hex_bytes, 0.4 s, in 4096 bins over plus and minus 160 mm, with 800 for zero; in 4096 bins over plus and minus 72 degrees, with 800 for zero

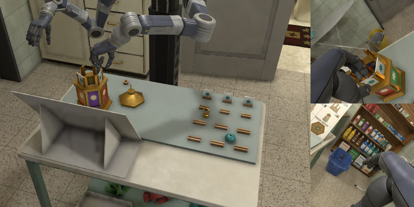R -533 809 1460, -11 90 -41, -24 -43 -87, 96, tips 15 -12 123, 21 106 124, 4 106 125, -13 107 122, -28 104 102. L -205 752 1175, -7 100 1, 98 7 -20, 16, tips 15 -32 124, 24 -63 125, 6 -63 125, -10 -40 66, -21 -39 59. Base. Camera 1813, 0 63 78, 100 -1 0

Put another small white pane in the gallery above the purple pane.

8098017FC800800800000800800800800800800800800800800800800800800800959BE180F7EC7E5647CE080181B80E7FE7F480E8007F480E80180580F800805811800800800
